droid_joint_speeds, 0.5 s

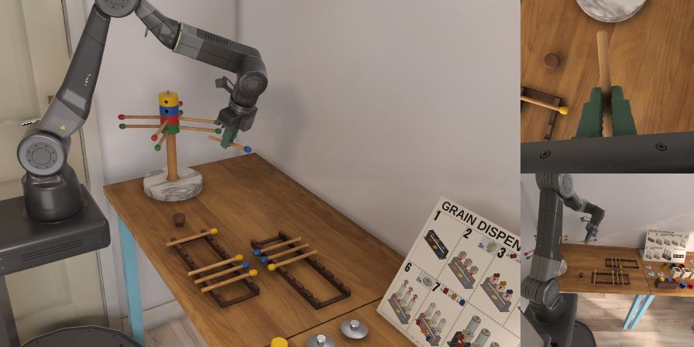R joints 19 36 74 19 84 -136, 512 -145 242, -12 38 -92, 93 37 4, 8. Torso joints 484. Camera -113 -1326 800, 48 76 -44, 85 -52 2

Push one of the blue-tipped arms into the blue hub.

[-0.51, -0.14, -0.01, -0.18, 0.32, -0.39, 1.00, 0.000]
